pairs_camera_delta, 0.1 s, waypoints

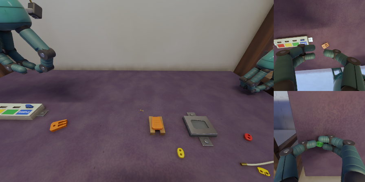R 435 -1 390, -1 81 59, -100 2 -4, 8, tips 0 -15 129, 12 6 130, -12 15 131. L -235 -44 243, 0 82 58, 98 10 -15, 19, tips 0 18 129, 12 -18 130, -12 -18 130. Base. Head 0 36. Camera 240, 0 -81 -59

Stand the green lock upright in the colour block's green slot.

R: position x=-10 y=-11 z=-8 rotation rx=+0.0 ry=+0.1 rz=+0.2 grip=-8 thumb thumb_x=+0 thumb_y=+2 thumb_z=-1 index index_x=+0 index_y=+0 index_z=+0 middle middle_x=+0 middle_y=-3 middle_z=-2 | L: rotation rx=+0.1 ry=-0.3 rz=+0.0 grip=+1 thumb thumb_x=+0 thumb_y=+0 thumb_z=+0 index index_x=+0 index_y=+0 index_z=+0 middle middle_x=+0 middle_y=+0 middle_z=+0 | base forward=-1 left=+0 turn_left=+0.0 | head pan=-0.1 tilt=-0.1
